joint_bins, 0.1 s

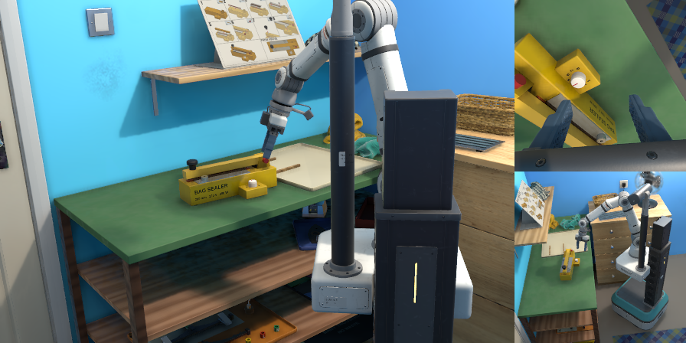R joints -44 13 111 24 48 -73, 367 390 154, -8 34 -94, -98 -21 1, 62. Torso joints 388. Base. Camera -1305 112 624, 94 17 -30, 17 -98 -5

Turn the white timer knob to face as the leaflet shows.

128 126 129 128 129 129 163 128 128 128 128
